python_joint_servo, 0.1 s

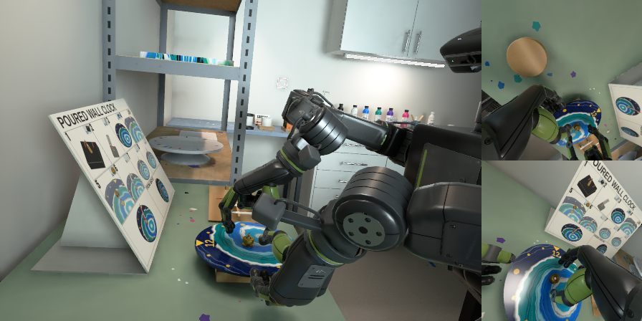R joints 104 5 -95 91 68 -94 101, 499 49 915, 0 0 -100, 96 -28 1, 54, tips 15 14 125, 23 83 125, 6 84 125, -10 40 66, -21 39 60. L joints 113 63 -114 107 -61 49 -48, 495 169 926, 24 -94 -25, -10 -28 95, 35, tips 15 -23 124, 21 -72 125, 4 -74 126, -12 -76 122, -27 -80 110. Torso joints 288. Base. Camera 589 604 1181, -11 -97 -24, -99 9 9
right.servo_j([1.824, 0.087, -1.652, 1.592, 1.183, -1.644, 1.770])
right.gripper.move(0.054)
right.move_thumb(0.015, 0.014, 0.125)
right.move_index(0.023, 0.083, 0.125)
right.move_middle(0.006, 0.084, 0.125)
right.move_ring(-0.010, 0.040, 0.066)
right.move_little(-0.021, 0.039, 0.060)
left.servo_j([1.974, 1.107, -1.988, 1.873, -1.062, 0.863, -0.843])
left.gripper.move(0.035)
left.move_thumb(0.015, -0.023, 0.124)
left.move_index(0.021, -0.072, 0.125)
left.move_middle(0.004, -0.074, 0.126)
left.move_ring(-0.012, -0.076, 0.122)
left.move_little(-0.027, -0.080, 0.110)
torso.move(0.288)
base.move(0.000, 0.000, 0.000)

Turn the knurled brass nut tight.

right.servo_j([1.799, 0.157, -1.622, 1.656, 1.142, -1.543, 1.588])
right.gripper.move(0.035)
right.move_thumb(0.015, 0.024, 0.125)
right.move_index(0.023, 0.071, 0.125)
right.move_middle(0.006, 0.072, 0.125)
right.move_ring(-0.010, 0.040, 0.065)
right.move_little(-0.021, 0.039, 0.059)
left.servo_j([1.975, 1.107, -1.987, 1.873, -1.061, 0.864, -0.842])
